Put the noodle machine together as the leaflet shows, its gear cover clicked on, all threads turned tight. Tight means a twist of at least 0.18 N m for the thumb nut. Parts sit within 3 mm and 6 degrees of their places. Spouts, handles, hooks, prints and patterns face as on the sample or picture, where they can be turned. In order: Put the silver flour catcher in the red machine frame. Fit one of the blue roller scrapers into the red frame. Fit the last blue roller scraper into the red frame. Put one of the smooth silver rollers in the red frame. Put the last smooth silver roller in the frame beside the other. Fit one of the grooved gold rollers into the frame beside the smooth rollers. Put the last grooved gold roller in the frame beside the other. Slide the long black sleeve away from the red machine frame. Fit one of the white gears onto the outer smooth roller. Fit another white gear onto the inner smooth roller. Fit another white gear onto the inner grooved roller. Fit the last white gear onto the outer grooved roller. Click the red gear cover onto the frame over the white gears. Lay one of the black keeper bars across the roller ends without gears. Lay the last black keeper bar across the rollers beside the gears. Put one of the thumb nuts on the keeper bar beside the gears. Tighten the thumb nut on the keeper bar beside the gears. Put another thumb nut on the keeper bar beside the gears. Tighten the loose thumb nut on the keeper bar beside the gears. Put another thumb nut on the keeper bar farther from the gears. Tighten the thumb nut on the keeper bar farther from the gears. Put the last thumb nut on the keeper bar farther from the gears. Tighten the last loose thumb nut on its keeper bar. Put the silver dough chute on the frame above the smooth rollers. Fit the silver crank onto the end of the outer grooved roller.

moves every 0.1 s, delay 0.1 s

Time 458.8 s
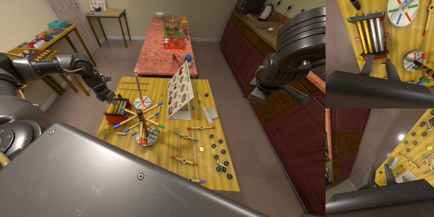C554 R603585326543586527440550437026e612494274 L426635363507599507588497453034e374548325 E522554

L552465507505515497500
L551465507505515496500
L552465507505515497500e525478522
L551465507505514497500e527473521
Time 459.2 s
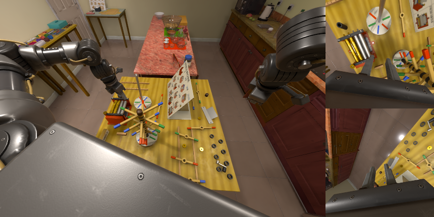C554 R603585326543586527440550437026e612493274 L446622366514598512577497436034e383543334 E522554

L551464508506514497500e529473520
L551464507506513497500e531473518
L551464507506514498500e533470517
L551465507507514498500e535470515
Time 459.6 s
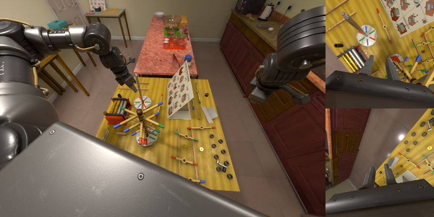C554 R603585326543586527440550437026e612493274 L464609369519597516566500425034e392535339 E522554

L551464508507514498500e536475514
L551464508507514498500e535478512
L548466507506513498500e534480510
L544469506506512499500
